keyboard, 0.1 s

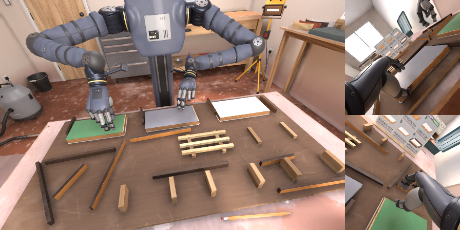R -256 378 445, 0 100 2, 14 2 -99, 38, tips 15 20 125, 24 74 126, 6 74 125, -10 40 66, -21 39 59. L 20 432 601, -11 88 -46, 21 47 86, 59, tips 15 -9 125, 24 -83 126, 7 -83 126, -10 -40 66, -21 -39 60. Base. Camera 482, -4 63 78, 100 6 0

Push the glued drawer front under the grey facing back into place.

R> d22 f2 i3 x1 L> d1 r9 w1 x5 index 0 -5 0
